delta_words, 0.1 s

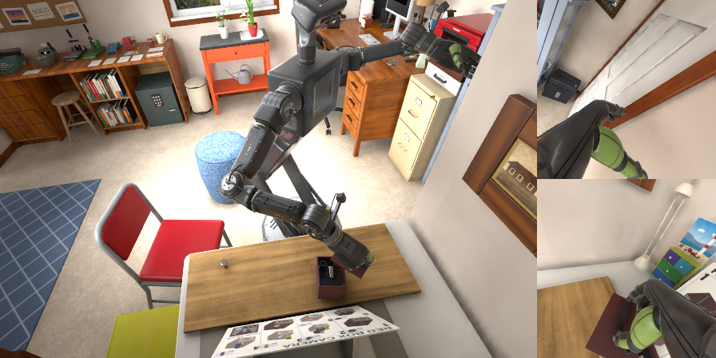R 208 780 438, 21 96 20, 76 -3 -65, 35, tips 15 14 124, 15 83 125, 7 45 63, -10 42 56, -22 42 51. L 598 386 833, 17 20 -96, -94 -26 -22, 96, tips 15 12 123, 21 -106 124, 4 -106 125, -13 -107 122, -28 -104 102. Base. Camera 939, -5 69 72, 100 8 0

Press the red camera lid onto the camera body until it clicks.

R left 15 near 5 cw 14 close 15t501520497i502481498m500500500r500500500l501499500 L tipaway 0 B500500500
